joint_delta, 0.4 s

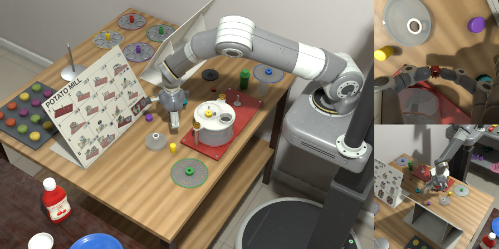R joints -44 58 -37 99 37 43 14, 609 142 60, 5 -4 -100, 71 -70 7, 15, tips 0 -23 158, 30 111 168, 0 16 160, -30 111 168. Torso joints 893. Camera -149 1188 1373, 38 -58 -72, -84 -55 0

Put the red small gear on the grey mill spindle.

R481413475552435530441486t500502499i500500500m500497499r500500500
